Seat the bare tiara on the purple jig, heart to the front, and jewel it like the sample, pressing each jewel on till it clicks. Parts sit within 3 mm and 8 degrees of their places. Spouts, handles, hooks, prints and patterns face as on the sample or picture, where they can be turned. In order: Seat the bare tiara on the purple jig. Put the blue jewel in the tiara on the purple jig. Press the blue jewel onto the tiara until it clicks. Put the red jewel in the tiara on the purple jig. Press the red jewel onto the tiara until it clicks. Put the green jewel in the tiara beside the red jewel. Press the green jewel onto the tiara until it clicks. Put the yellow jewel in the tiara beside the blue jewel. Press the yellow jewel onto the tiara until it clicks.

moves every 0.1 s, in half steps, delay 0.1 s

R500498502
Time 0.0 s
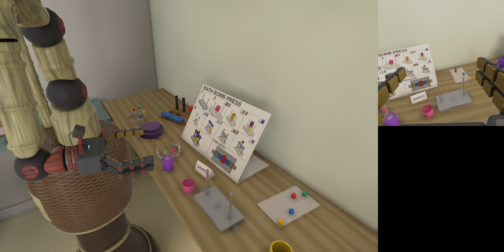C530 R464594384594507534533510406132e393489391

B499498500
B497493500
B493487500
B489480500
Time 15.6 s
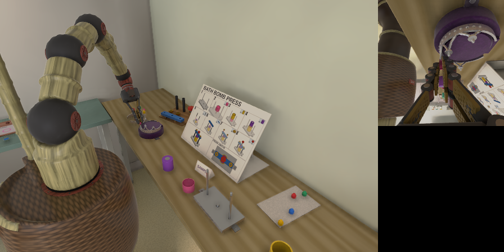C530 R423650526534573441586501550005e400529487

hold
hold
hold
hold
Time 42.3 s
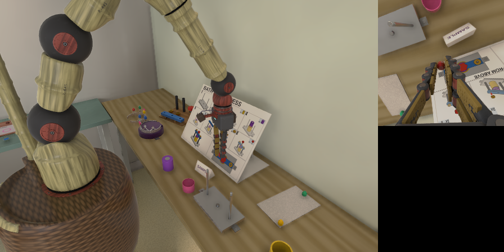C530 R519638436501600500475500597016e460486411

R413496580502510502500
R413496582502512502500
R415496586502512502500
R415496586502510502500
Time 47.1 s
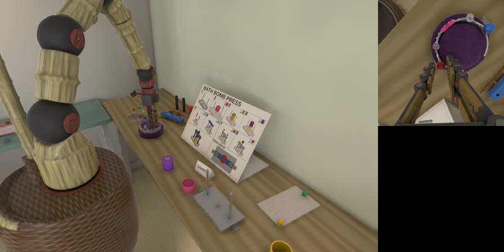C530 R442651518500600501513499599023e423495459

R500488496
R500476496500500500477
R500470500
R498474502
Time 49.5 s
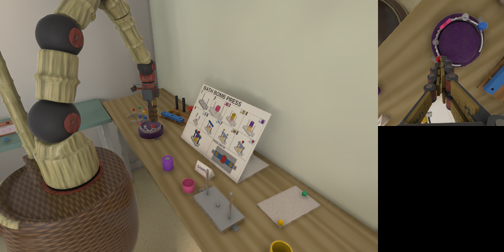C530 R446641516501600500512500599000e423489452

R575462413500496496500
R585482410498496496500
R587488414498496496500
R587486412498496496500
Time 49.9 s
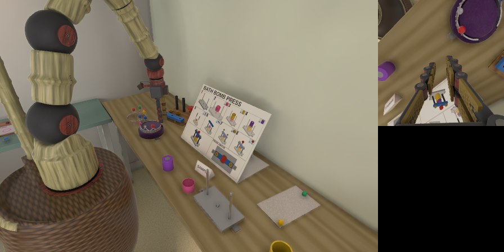C530 R459635501502600500509499600026e426484443

R587484410500496496500
R586482408500494496500
R584482408
R587484410498496496500
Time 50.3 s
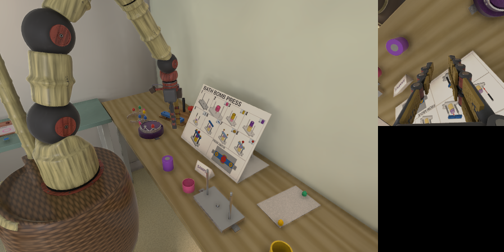C530 R478632481504600501506499600031e434480430

R587486412497496494500
R587486410497496494500
R587484410497496494500
R589484410498496496500
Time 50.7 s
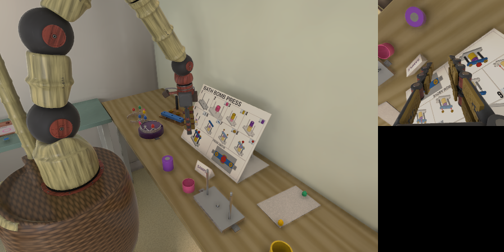C530 R493630466506600501503499600031e438479423

R589486412498494496500
R591490414498494496500
R593490416497496494500
R595492417499496494500
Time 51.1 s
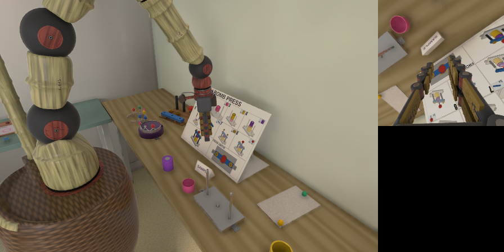C530 R513628447508600501499499600031e446479413

R595494419
R598498421498496496500
R600500425497496494500
R600504429497496494500
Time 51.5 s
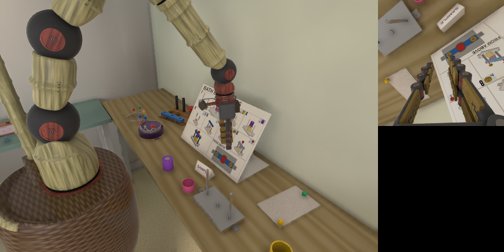C530 R530627433510600501497499600031e453481408

R601506435497496494500
R603512439498496496500
R608516444500496496500
R610522452499496494500
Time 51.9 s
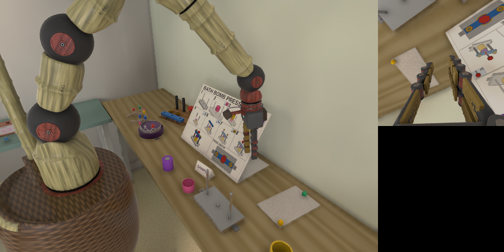C530 R551630420512599501494499600031e465488403

R611528460499496494500
R610534468499494494500
R610536472
R608542475499496494500
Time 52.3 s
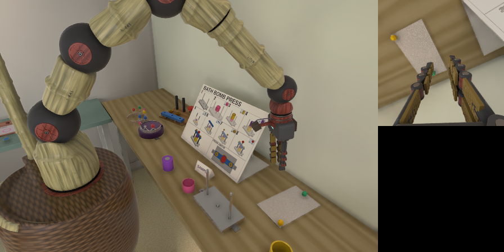C530 R573636412514599502491499600031e480500400

R604548475499496494500
R588560478499496494500
R569570484499496494500
R540564493
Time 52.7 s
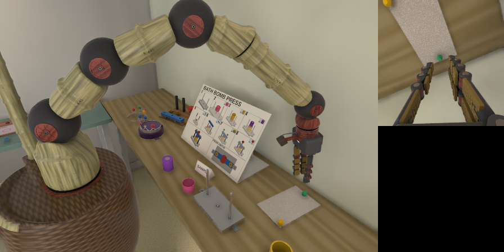C530 R593648407515599503488499599031e494517397

R516548499500498496500
R500524502
hold
hold
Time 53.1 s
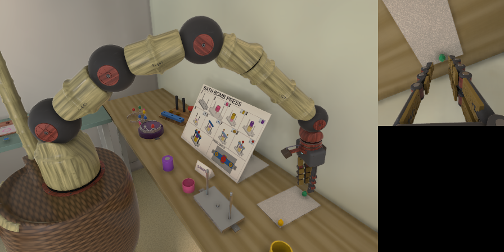C530 R596657406516599503487500599031e499526397

hold
hold
hold
hold
R496496502
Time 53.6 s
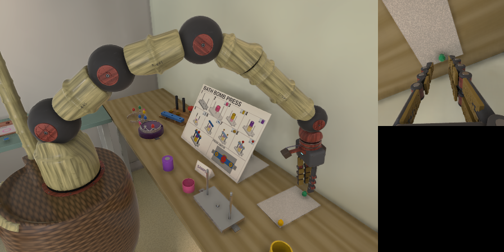C530 R597657407517599503487500599031e499526397

Re508502505
hold
R496496500
hold
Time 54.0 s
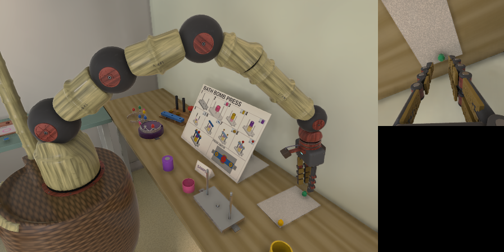C530 R596657407517599503487500599031e499526397

hold
R498516500
R498536502
R496546502
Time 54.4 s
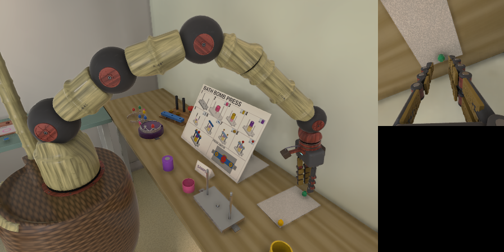C530 R596659407517599503487500599031e499526397

R498534502500500498469
R498518500
R496508500
hold
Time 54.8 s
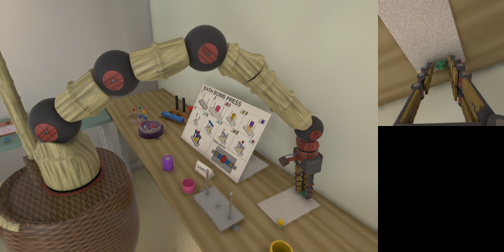C530 R597666407517598502487500599031e501531398

hold
hold
hold
hold
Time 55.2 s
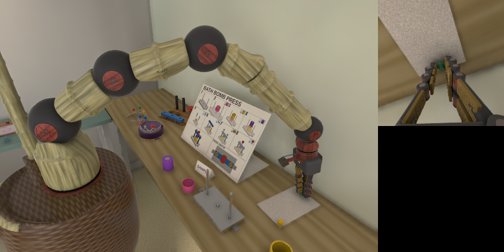C530 R597666407517598502487500599016e502532398

hold
hold
R496464500500504500500
R496428500502510498500
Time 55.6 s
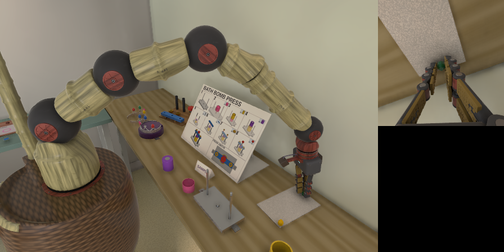C530 R597666407517598502487500599016e502532398

R494392501504522496500
R484384499506534497500
R458392498506540501500
R427408496506540505500
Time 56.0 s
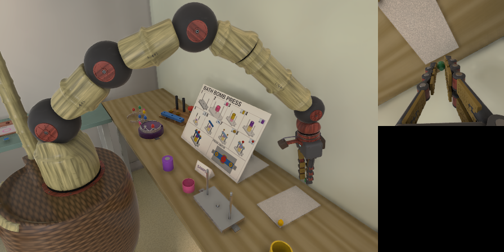C530 R595646407520598502505497600016e495519398

R399434497507540509500
R385450496505540514500
R379466496503540516500
R377470497502540518500
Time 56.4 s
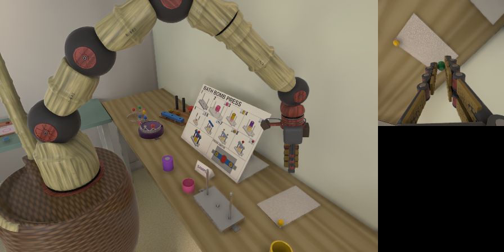C530 R575634406515599501532494595016e483502397

R377472497501540516500
R375472497501538516500
R375472499501538514500
R376474505499538514500
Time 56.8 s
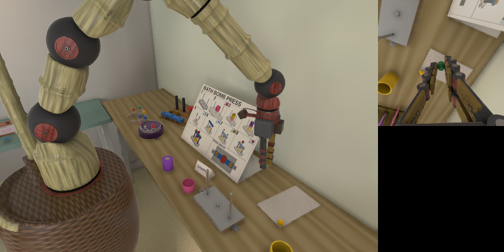C530 R551628406506600499557498582016e470490397

R377478513497536514500
R378480525497534514500
R381484536495530512500
R381488544495526512500
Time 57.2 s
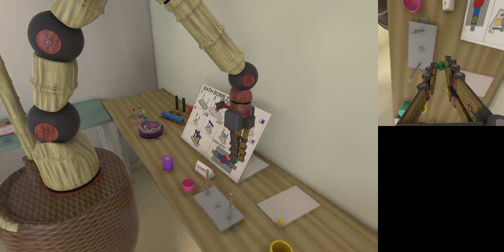C530 R527624409497600497575504566016e457481398

R386492554495522510500
R391494562495518510500
R396498569493516509500
R400502575493512507500
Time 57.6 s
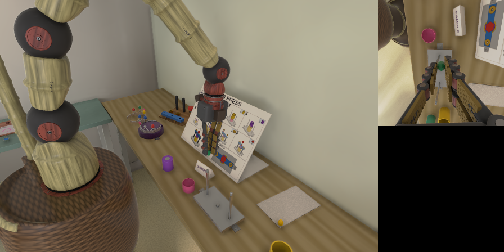C530 R505623420491599493583512554016e445476402

R405504583492510505500
R409506586492508505500
R414508592492506503500
R418512593492506503500
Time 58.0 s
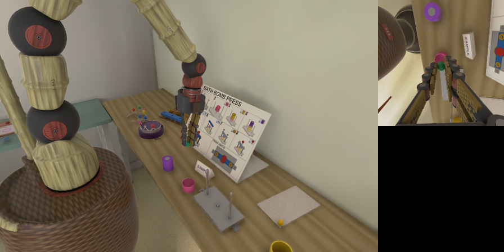C530 R487624436488598487587517547016e438475409

R422512597492504501500
R426514599494504499500
R428514601496504496500
R431514602495506494500
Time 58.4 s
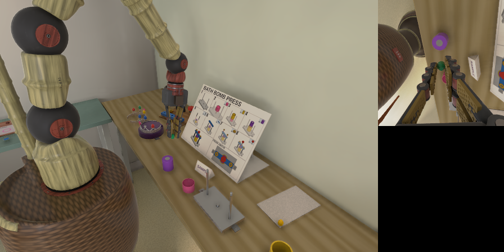C530 R472627455489597481588519543016e434477421

R433514602497508494500
R433516602499508492500
R432516600499510492500
R432516600501510490500
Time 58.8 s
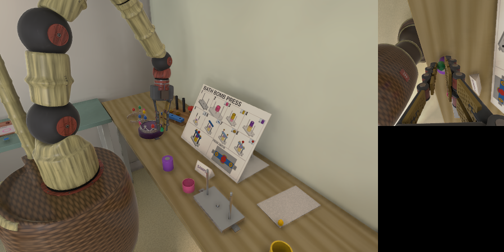C530 R457631478495597477592514537016e427481436

R433514602503512490500
R433514602503514490500
R433514602505516492500
R432516600507516491500
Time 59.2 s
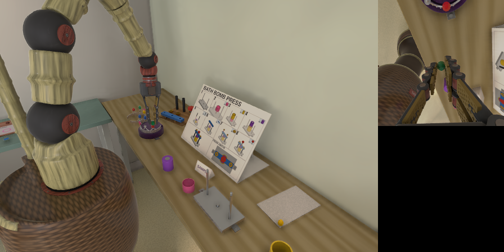C530 R446633496500597478595507530016e422485445

R434516598509516491500
R440518592509516491500
R456522568
R473526540504504498500
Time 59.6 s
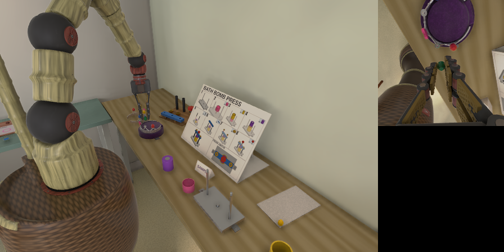C530 R433637515504598482598499520016e416491456

R487518515
hold
hold
hold
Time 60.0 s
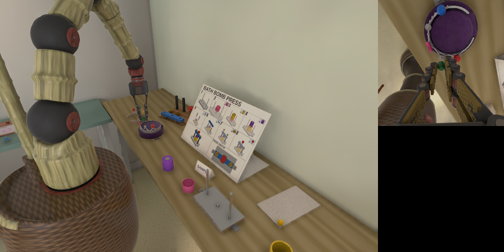C530 R431641518505598483598499519016e414494460

hold
hold
hold
R502498496
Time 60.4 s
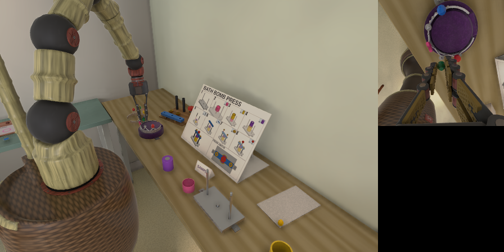C530 R431641519505598483598499519016e414494460

hold
hold
R502496498
hold
